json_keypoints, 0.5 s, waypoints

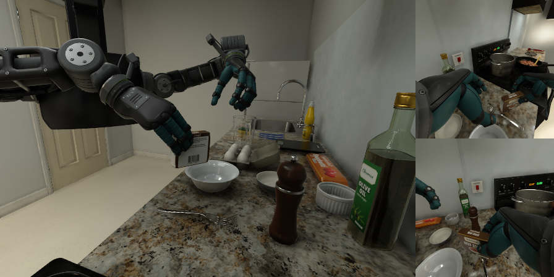R 531 135 184, -8 61 -79, 98 20 6, 19, tips 15 28 124, 21 62 126, 4 61 125, -13 59 122. L 485 271 259, 8 -54 -84, -100 -8 -5, 61, tips 15 -9 125, 21 -85 126, 4 -86 125, -12 -86 122. Base. Camera 890 -20 293, -83 50 -26, 51 86 2
{"right": {"points": [540.5, 61.7, 278.4, 511.9, 130.6, 182.5, 549.8, 138.5, 184.7], "thumb": [15.3, 27.7, 124.3], "index": [20.7, 62.1, 125.6], "middle": [3.8, 61.0, 124.8], "ring": [-13.0, 59.0, 121.5]}, "left": {"points": [475.0, 335.1, 359.8, 444.5, 267.7, 257.0, 525.5, 273.9, 261.0], "thumb": [15.1, -9.1, 124.6], "index": [21.0, -85.3, 125.7], "middle": [4.1, -85.5, 125.4], "ring": [-12.4, -86.0, 121.6]}, "base": [0.0, 0.0, 0.000]}

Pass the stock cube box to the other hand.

{"right": {"points": [529.6, 83.6, 290.5, 506.5, 153.4, 194.9, 529.7, 158.9, 196.3], "thumb": [16.4, 45.6, 119.3], "index": [20.3, 51.4, 122.3], "middle": [4.1, 56.6, 123.0], "ring": [-12.6, 56.9, 120.8]}, "left": {"points": [487.0, 322.4, 362.7, 458.3, 247.3, 264.7, 539.3, 254.6, 269.3], "thumb": [15.2, -8.7, 124.6], "index": [20.9, -85.2, 125.7], "middle": [4.1, -85.7, 125.4], "ring": [-12.5, -86.4, 121.6]}, "base": [-0.2, 0.4, 0.000]}
